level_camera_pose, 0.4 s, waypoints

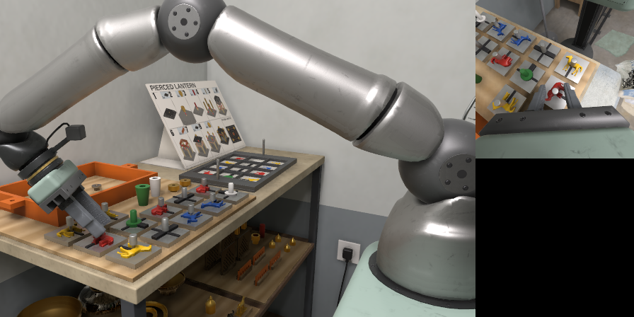R -240 276 630, 63 78 8, 13 -1 -99, 36. Base. Camera 328, 0 24 97, 100 -1 0
R440569407563578508513499401036 B500500500

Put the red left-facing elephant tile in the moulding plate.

R440570407563578508513499401000
